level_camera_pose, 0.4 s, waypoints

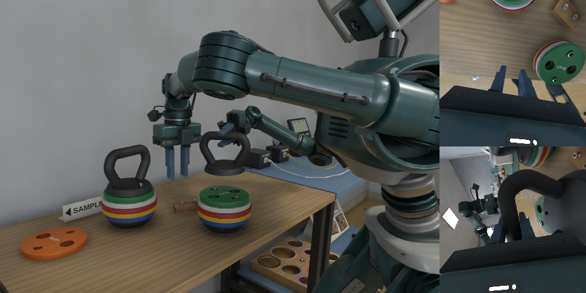R 11 175 989, -51 26 -82, 8 96 26, 28. L -99 222 770, 0 100 1, 77 -1 64, 28. Base. Camera 412, 1 20 98, 100 -3 0
R503544497449526418508596526028 L475556442500600501577499564028 B500500500

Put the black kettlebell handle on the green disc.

R505542482488524404496597525000 L476555442500600501577499564028
